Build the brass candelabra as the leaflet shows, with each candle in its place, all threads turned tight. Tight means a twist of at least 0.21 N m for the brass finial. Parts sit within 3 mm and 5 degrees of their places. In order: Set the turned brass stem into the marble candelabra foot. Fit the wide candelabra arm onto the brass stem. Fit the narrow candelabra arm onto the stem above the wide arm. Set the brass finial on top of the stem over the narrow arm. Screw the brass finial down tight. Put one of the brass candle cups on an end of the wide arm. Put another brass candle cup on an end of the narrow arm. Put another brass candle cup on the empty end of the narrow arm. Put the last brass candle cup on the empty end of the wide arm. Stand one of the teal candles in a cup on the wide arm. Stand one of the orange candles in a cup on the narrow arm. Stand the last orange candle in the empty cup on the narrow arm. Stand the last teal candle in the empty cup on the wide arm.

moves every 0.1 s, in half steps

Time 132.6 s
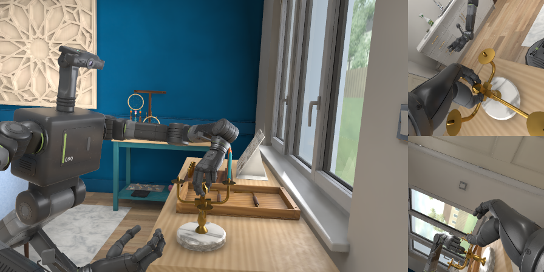C508 R472580417543458580587495450050t515514625i524579625m506579625r490540566l479539559e364566402 L505578494501600500553500585024t516474624i525434626m506436626r490457556l478458551e476543574

L499498504502430500500t500502500i500499500m500498500
L497498505500410500500t500503500i500498500m500497500
L497498503500400500500t500501500
L497498503498400501500t500499500e498474553
L498496501498402501500
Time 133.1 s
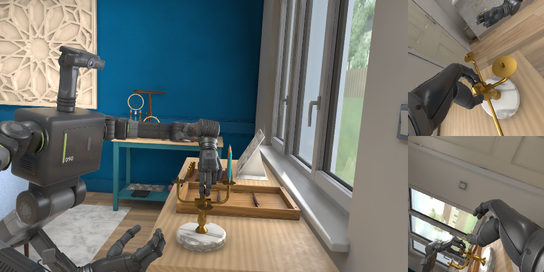C508 R472580418543458580587495450050t515514625i524579625m506579625r490540566l479539559e364566402 L506578495500600501490499600029t515476624i525432626m506433626r490457556l478458551e476541590

L498498501498402500500t500499500i499499500m500499500r500501501l500500501e499486506
L498498500500398500500t500501500i499498499m500498500r500502504l500501503
L498498500500394500500r500501503
L500498502500390500500r500501502l501503503
L500498502500388500500r500500502l501501503
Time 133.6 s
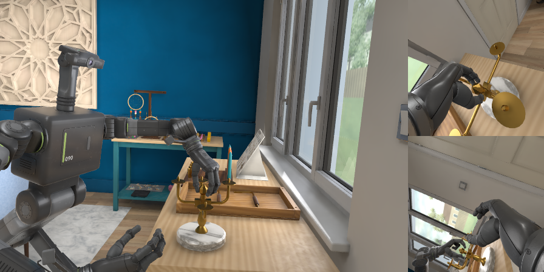C508 R472580417543458580587495450050t515514625i524579625m506579625r490540566l479539559e365565402 L505578494499600500413499549031t515476624i524430625m506431626r490458559l478460554e476537586

L500498502500388500500e496476413
L500498502500396500500r500503504l500500502
L499496504502408499500m500502499r500501506l500500504
L499496504502430500500t500496500i500504500m500506499r500501505
L497498503502450500500m500505500e487488450
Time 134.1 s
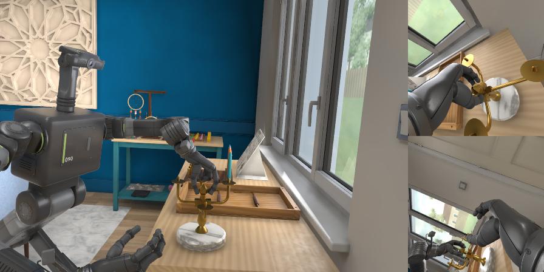C508 R472580417543458580587495450050t515514625i524579625m506579625r490540566l479539559e364566402 L505578494500600500404500471029t515476624i524430625m506433625r490460565l478461559e475534567

L499498504500472500500i500504500m500504500
Lt500502500i500504500m500499500
Li500504500
Li500504500
L498498501i500504500
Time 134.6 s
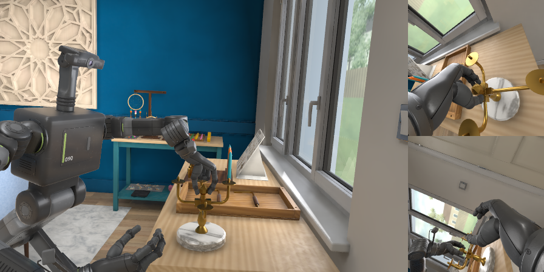C508 R472580417543458580587495450050t515514625i524579625m506579625r490540566l479539559e365565402 L506578495500600500409500459027t515477624i524437625m506434625r490460566l478461559e474533563

Lt500496500i500501500m500501500
Lt501492499i499502499m500503499r500500498l501500499
L496498501t501492499r500500497l501500497
Li499504499m500503500
Lt501494499i499506499m500503500r500500497
Lt501493499m500504499r500500497l500500498
